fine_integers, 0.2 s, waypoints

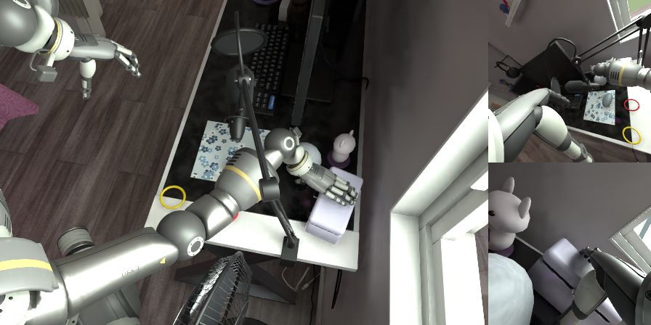R 808 -197 56, 10 -17 -98, 53 -83 20, 81, tips 13 -30 90, 17 118 83, 3 120 83, -11 117 83, -25 104 72. L 456 88 413, 0 0 -100, -100 0 0, 81, tips 13 10 103, 18 -89 104, 3 -90 105, -11 -90 102, -24 -88 86. Camera 382 -459 957, 29 42 -86, 83 -56 0
80770,-19747,5629,28306,8221,729,8060,1257,-3010,9034,1728,11781,8288,266,12024,8322,-1054,11677,8289,-2524,10360,7187,45644,8840,41294,22205,-22197,65,8060,1263,1032,10331,1773,-8902,10426,335,-8952,10525,-1054,-9011,10210,-2358,-8789,8573

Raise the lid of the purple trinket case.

80218,-19987,2833,29021,8400,229,8060,1257,-1910,9834,1728,9781,9888,366,9824,10022,-1054,9877,9689,-2324,9560,7987,45815,8894,40685,22161,-22146,-34,8060,1263,1032,10331,1773,-8902,10426,335,-8952,10525,-1054,-9011,10210,-2358,-8789,8573
